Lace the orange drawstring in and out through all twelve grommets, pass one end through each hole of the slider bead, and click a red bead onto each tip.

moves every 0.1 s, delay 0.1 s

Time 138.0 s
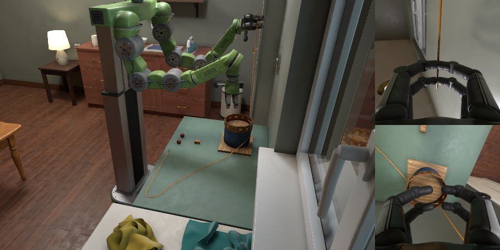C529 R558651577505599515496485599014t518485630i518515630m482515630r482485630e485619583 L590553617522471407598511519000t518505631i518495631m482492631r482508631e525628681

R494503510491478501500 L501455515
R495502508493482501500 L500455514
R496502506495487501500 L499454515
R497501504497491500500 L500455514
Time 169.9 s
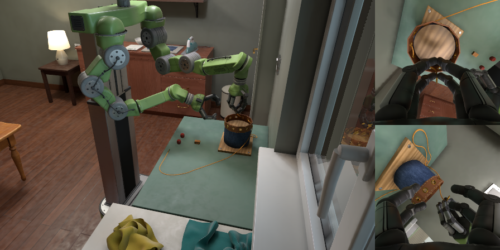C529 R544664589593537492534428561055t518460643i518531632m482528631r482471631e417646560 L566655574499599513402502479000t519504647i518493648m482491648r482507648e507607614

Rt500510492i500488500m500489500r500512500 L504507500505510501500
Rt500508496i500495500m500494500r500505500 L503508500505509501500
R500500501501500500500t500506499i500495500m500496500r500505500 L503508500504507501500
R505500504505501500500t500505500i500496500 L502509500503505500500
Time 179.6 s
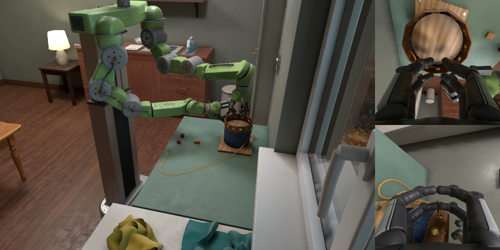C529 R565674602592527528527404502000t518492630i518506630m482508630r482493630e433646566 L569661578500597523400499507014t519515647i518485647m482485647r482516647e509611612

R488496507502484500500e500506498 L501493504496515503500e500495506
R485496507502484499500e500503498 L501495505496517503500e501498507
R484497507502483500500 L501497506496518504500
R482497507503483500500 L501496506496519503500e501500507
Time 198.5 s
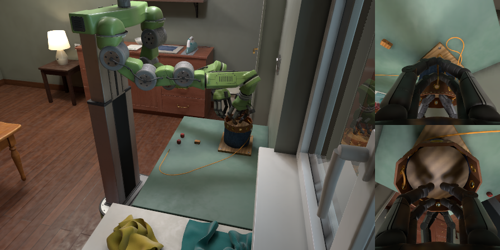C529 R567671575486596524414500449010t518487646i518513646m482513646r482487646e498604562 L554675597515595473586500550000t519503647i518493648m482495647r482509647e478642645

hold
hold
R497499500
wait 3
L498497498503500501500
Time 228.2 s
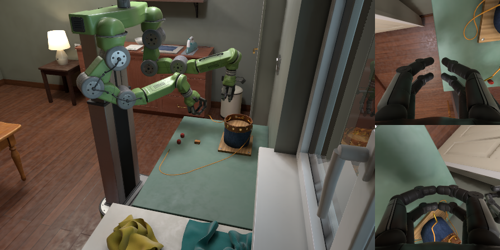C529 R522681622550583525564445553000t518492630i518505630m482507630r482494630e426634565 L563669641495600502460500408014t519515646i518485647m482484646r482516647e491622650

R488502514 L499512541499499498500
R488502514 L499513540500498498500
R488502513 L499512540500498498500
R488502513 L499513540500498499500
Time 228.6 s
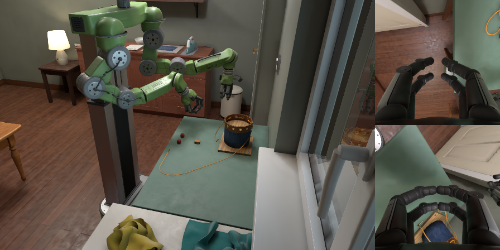C529 R518682627550583526564445553000t518492630i518505630m482507630r482494630e425635565 L563673655498600500461499408014t519515646i518485647m482484646r482516647e489626656

R488502514 L499513538500498499500
R488501514 L499512534
R488501514 L499511529500499499500
R488501514 L499509525
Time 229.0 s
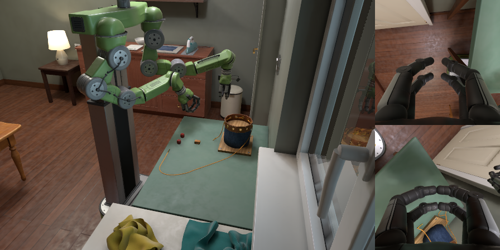C529 R513683633550583525564445553000t518492630i518505630m482507630r482494630e425635566 L563679673499600500464499407014t519515646i518485647m482484646r482516647e489630661

R489502510501501501500 L498508521501499499500
R492501503501502503500 L499506517
R500500490501506506500 L499504511
R510500474502512511500 L499501505
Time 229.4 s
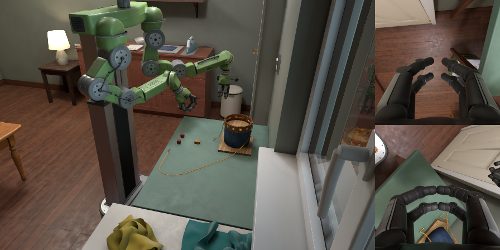C529 R510684638549583525565445552000t518492630i518505630m482507630r482494630e425635566 L563683682499600500465499406014t519515646i518485647m482484646r482516647e489632664

R523503462502518516500
R534507458502523520500
R541512465501526522500
R546516477499527521500
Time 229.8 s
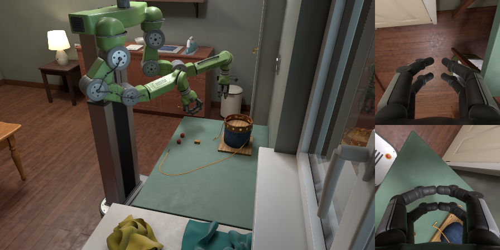C529 R518686624535592518586461533000t518492630i518505630m482507630r482494630e432632570 L563684684500600500465500406014t519515646i518485647m482484646r482516647e489632664

R546518490498526518500
R543517501497523514500
R539517508497520512500
R536517512497517509500
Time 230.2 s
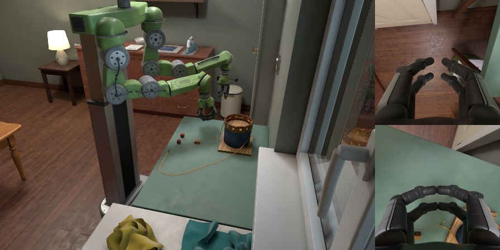C529 R536694618513599507599487499000t518492630i518505630m482507630r482494630e458626580 L563684684500600500465500406014t519515646i518485647m482484646r482516647e489632664

R532516514497514507500
R527515514497511505500
R517513511498508503500
R507513506
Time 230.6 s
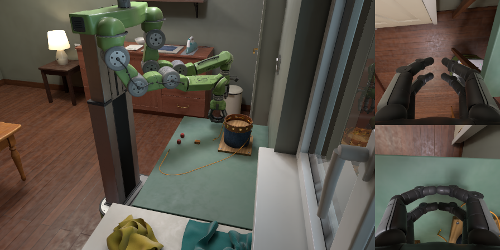C529 R548700623502600501598499480000t518492630i518505630m482507630r482494630e481617591 L563684684500600500465500406014t519515646i518485647m482484646r482516647e489632664

R501513503500501499500
R499512501
hold
hold
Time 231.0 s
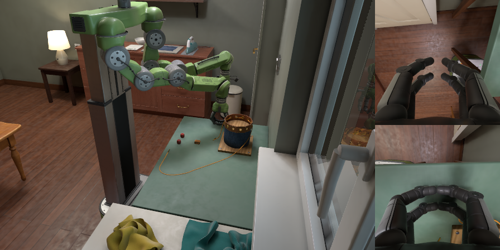C529 R552706625499600500597501475000t518492630i518505630m482507630r482494630e486617594 L563684684500600500465500406014t519515646i518485647m482484646r482516647e489632664

R499500500
hold
hold
hold
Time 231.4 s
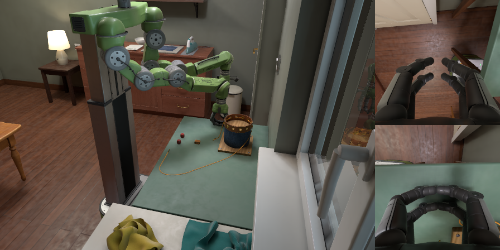C529 R552707625500600500597500475000t518492630i518505630m482507630r482494630e486617594 L563684684500600500465500406014t519515646i518485647m482484646r482516647e489632664

Re493523496 Le504518501
R498499499 L499498498
R498499498
hold
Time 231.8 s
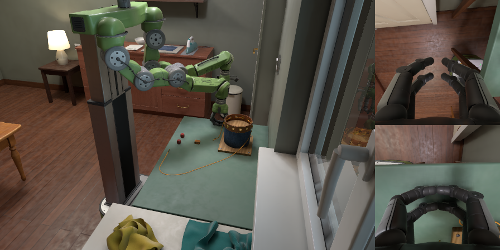C529 R552707625500600500597500475000t518492630i518505630m482507630r482494630e486618594 L563684684500600500465500406014t519515646i518485647m482484646r482516647e490637664

hold
hold
R498488499e497501499
R498479497500498500500t500499500i500500499m500499500r500500499e493506496
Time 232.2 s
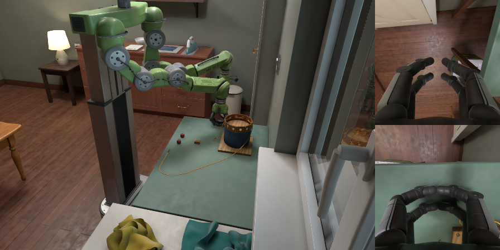C529 R551706625500600500597500475000t518492630i518505630m482507630r482494630e486618593 L563684684500600500465500406014t519515646i518485647m482484646r482516647e490636664

R494478486500489500500t500496500i500505500m500504500r500495500e485515488
R488484473500479500500t500492502i500510501m500508501r500490501e480524481
R484488463500471500500t500492501i500510501m500509501r500490501
R482492458500466500500
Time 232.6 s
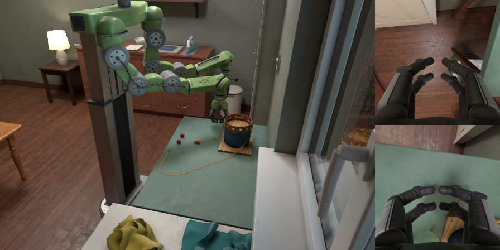C529 R549698618501600500600499494009t518487631i518512630m482512630r482488630e479624588 L563684684500600500465500406014t519515646i518485647m482484646r482516647e490636664

R481495456499464501500
R481496456499464501500
R482496457499464501500i500501500
R483495458499465501500
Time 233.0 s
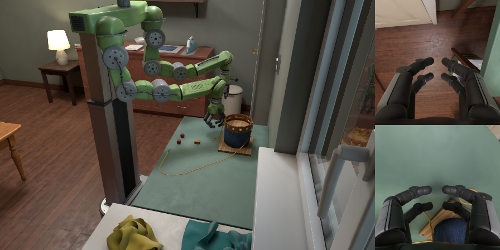C529 R542696601501600501590499543018t518483631i518516630m482517631r482483631e469631578 L563684684500600500465500406014t519515646i518485647m482484646r482516647e490636664

R485496462499469501500
R487498469499475501500
R491506480499484501500
R496511490500493501500
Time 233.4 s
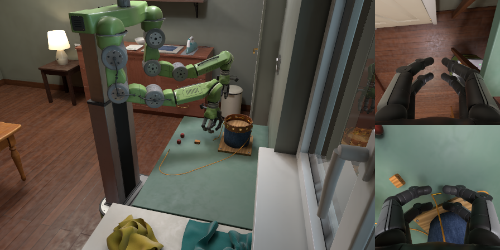C529 R537695588501600500569499573018t518483631i518517630m482517631r482483631e461636571 L563684684500600500465500406014t519515646i518485647m482484646r482516647e490636664

R498510496
R499504499500499500500
hold
hold
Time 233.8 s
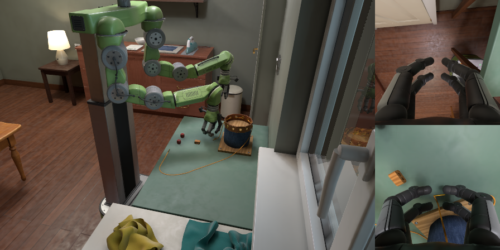C529 R537698585500600500564500577018t518483631i518517630m482517631r482483631e461637570 L563684684500600500465500406014t519515646i518485647m482484646r482516647e490636664

R498499499
hold
hold
hold
R500501498500496500500t500498500i500502500m500502500r500498500
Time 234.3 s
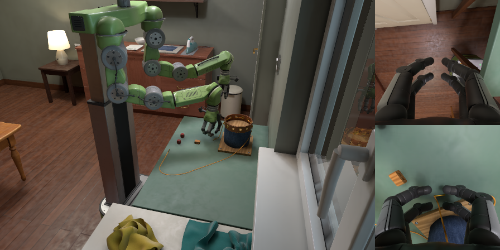C529 R536698585500600500563500577018t518483631i518517630m482517631r482483631e460637570 L563684684500600500465500406014t519515646i518485647m482484646r482516647e490636664

R501502496500493500500
R502502495500491499500
R502502495500490499500
R501502495500490500500e503506499
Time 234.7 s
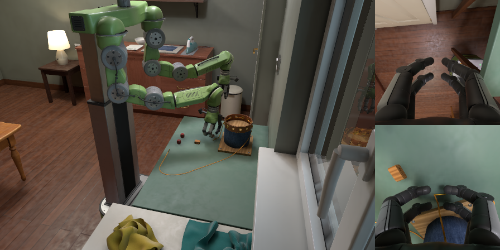C529 R537699584500600500557500582022t518481631i518519631m482518631r482481631e461638570 L563684684500600500465500406014t519515646i518485647m482484646r482516647e490636664

R501502495500490500500
R501502495500490500500
R502501495500490499500
R502502495500491500500
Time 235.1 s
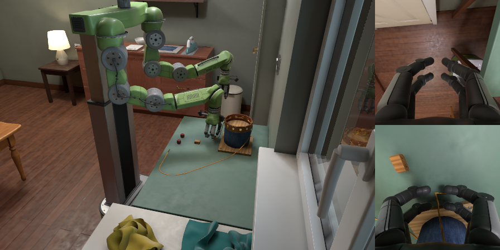C529 R538700582500600500544500590022t518481631i518519631m482519631r482481631e462640569 L563684684500600500465500406014t519515646i518485647m482484646r482516647e490636664

R502502495500490500500
R501503495500490500500
R501503495500491499500
R500504496500494499500
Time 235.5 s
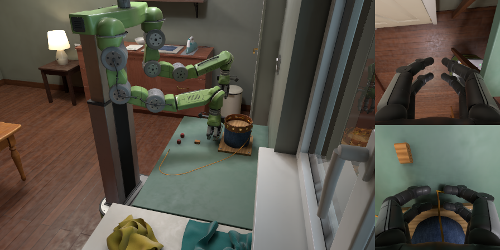C529 R539702580500600500530500595022t518481631i518519631m482519631r482481631e463640569 L563684684500600500465500406014t519515646i518485647m482484646r482516647e490636664

R500505498500496500500
R499507499
R499508499
R499509499
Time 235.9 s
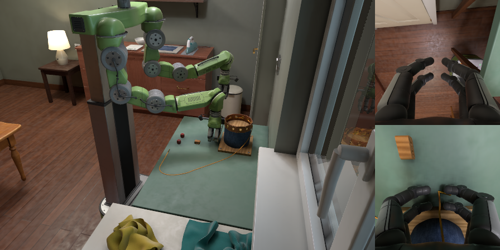C529 R540704580500600500525500597022t518481631i518519631m482519631r482481631e463641569 L563684684500600500465500406014t519515646i518485647m482484646r482516647e490636664

R499507500
R499504500
hold
hold
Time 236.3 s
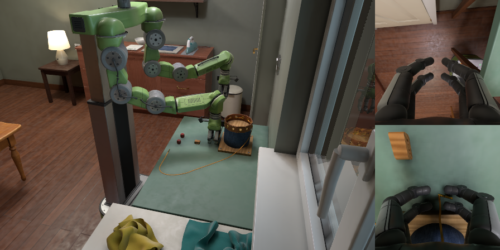C529 R540707580500600500525500597022t518481631i518519631m482519631r482481631e463642569 L563684684500600500465500406014t519515646i518485647m482484646r482516647e490636664

hold
R499501499
R499502499
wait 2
R496501501500501500500m500501500
R494500503500502500500
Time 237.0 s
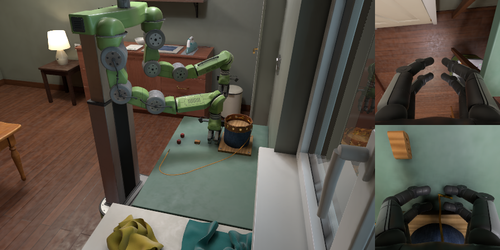C529 R540707580500600500525500597022t518481631i518519630m482519631r482481631e463642569 L563684684500600500465500406014t519515646i518485647m482484646r482516647e490636664

R492499504500504500500
R491499504500504500500
R491499504500505500500
R493500503500505500500
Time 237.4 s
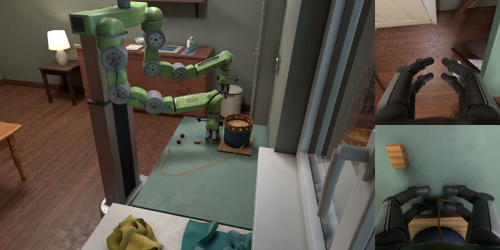C529 R537707581500600500530500595022t518481631i518519630m482519631r482481631e461643569 L563684684500600500465500406014t519515646i518485647m482484646r482516647e490636664

R495500503500505500500
R496500502500505500500
R496500502500505500500
R496500502500505500500
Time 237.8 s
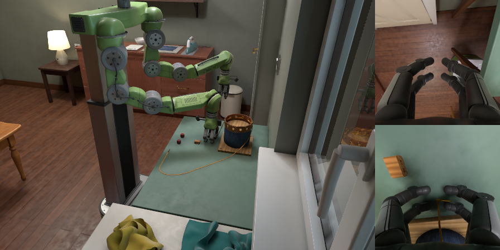C529 R536707582500600500537500593022t518481631i518519630m482519630r482481631e459643569 L563684684500600500465500406014t519515646i518485647m482484646r482516647e490636664

R496500502500505500500
R496500502500505500500
R496500502500505500500
R496500501500505500500
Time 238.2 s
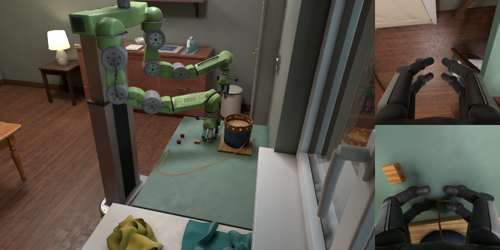C529 R535707583500600499543500590022t518481631i518519630m482519630r482481631e458643569 L563684684500600500465500406014t519515646i518485647m482484646r482516647e490636664

R496500501500505500500
R496500502501505500500
R496500502501505500500
R496500502500505500500
